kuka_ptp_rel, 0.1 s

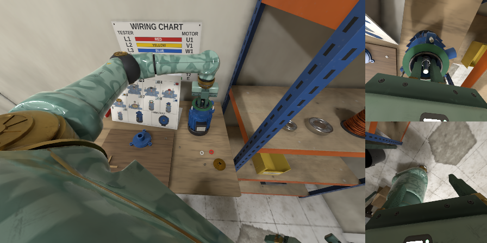R joints -10 43 -19 127 69 -114 81, 258 -288 -13, 0 -1 -100, -12 -99 1, 110. L joints 88 39 -87 83 117 -105 109, 542 234 179, 0 0 -100, 53 -85 0, 20. Torso joints 361. Base. Head 36 50. Camera 120 45 593, 52 38 -77, 59 -81 0

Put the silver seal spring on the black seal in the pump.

L: PTP_REL {A1 0.05, A2 -0.03, A3 0.01, A4 -0.06, A5 0.07, A6 -0.05, A7 -0.01}
L: GRIP(35.1)
